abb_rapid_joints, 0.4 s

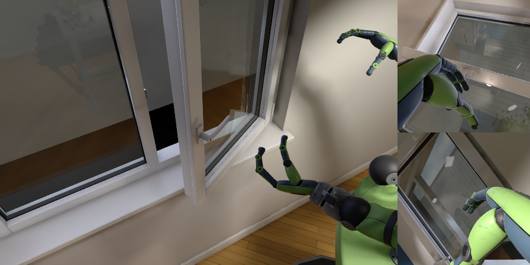R joints -9 -60 -1 126 4 21 42, 290 -306 1582, 74 66 -14, 65 -65 38, 118, tips 15 -28 141, 23 110 144, 6 110 144. L joints 3 -20 31 138 6 -23 123, 486 49 1482, 56 -70 44, -77 -25 59, 54, tips 15 -4 146, 23 -72 143, 6 -74 144. Torso joints 536. Camera 496 628 2095, 23 -67 -71, -96 -29 -4
T_ROB_R: MoveAbsJ [-8.7,-60.4,-1.4,125.8,4.2,21.1,41.9], vmax, fine, tool0;
T_ROB_R: g_MoveTo 118.1;
T_ROB_R: Set_thumb [15.1,-27.7,140.8];
T_ROB_R: Set_index [23.2,110.2,143.8];
T_ROB_R: Set_middle [6.2,110.4,143.8];
T_ROB_L: MoveAbsJ [3.0,-19.8,31.4,138.2,6.4,-22.6,123.4], vmax, fine, tool0;
T_ROB_L: g_MoveTo 53.6;
T_ROB_L: Set_thumb [15.3,-4.2,146.0];
T_ROB_L: Set_index [22.8,-72.0,143.5];
T_ROB_L: Set_middle [6.0,-73.7,143.5];
Set_torso [535.6];

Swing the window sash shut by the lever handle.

T_ROB_R: MoveAbsJ [-8.8,-60.4,-1.4,125.7,4.2,21.1,41.8], vmax, fine, tool0;
T_ROB_L: MoveAbsJ [24.0,-6.0,65.5,130.6,53.7,-28.0,100.1], vmax, fine, tool0;
T_ROB_L: g_MoveTo 51.3;
T_ROB_L: Set_thumb [15.4,-6.6,145.5];
T_ROB_L: Set_index [23.5,-74.1,143.6];
T_ROB_L: Set_middle [6.0,-74.6,143.2];
